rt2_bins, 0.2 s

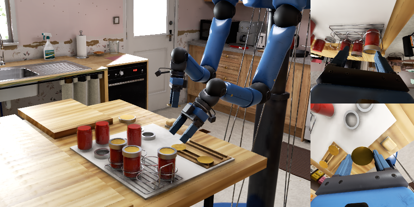R 525 8 158, 15 7 -99, -41 -90 -13, 63. L 702 325 152, 68 -6 -73, 10 100 0, 77. Base. Camera 1396 1382 669, -47 -83 -30, -87 49 1

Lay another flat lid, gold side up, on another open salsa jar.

0 128 128 128 128 128 128 91 128 128 128 128 128 128 46 131 127 129
